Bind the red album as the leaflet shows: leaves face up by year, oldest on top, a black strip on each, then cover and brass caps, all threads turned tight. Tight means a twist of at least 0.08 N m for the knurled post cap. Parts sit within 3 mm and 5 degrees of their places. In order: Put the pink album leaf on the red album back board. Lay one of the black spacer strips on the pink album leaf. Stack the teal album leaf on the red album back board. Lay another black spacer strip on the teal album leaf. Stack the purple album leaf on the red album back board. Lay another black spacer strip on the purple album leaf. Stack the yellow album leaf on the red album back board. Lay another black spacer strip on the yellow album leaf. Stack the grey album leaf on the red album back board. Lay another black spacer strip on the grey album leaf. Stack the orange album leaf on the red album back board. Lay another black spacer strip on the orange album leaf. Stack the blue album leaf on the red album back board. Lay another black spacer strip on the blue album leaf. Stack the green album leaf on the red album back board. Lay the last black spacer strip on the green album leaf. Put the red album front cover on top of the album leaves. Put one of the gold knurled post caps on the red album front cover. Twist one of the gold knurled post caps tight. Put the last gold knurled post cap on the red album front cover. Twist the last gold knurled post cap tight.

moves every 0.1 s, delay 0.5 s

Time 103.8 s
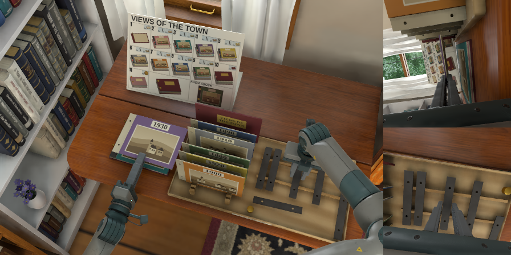C560 R569820386500600500595500468026e598738307 L441808404533500595500600500004e374843279

hold
hold
hold
R501502500
hold
hold
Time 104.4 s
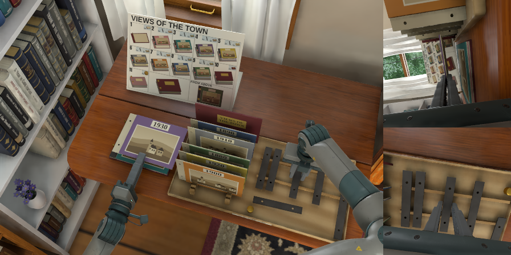C560 R569821386500600501595500468023e598738307 L441808404533500595500600500004e374843279

hold
R501500500
R500497500
R497489500
R493480501
R487468502
R481459503
R475450504
R470444505
R468441506
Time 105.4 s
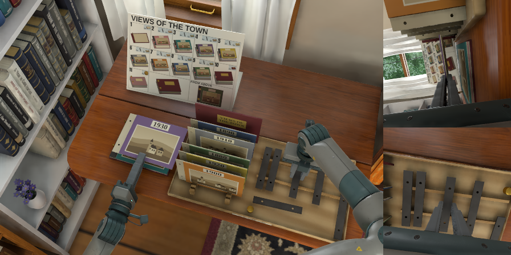C560 R569820386501600500595500468023e598738307 L441808404533500595500600500004e374843279

R466441506
R463445506
R460450506
R454461508e473504555 Le491500497
R447472509
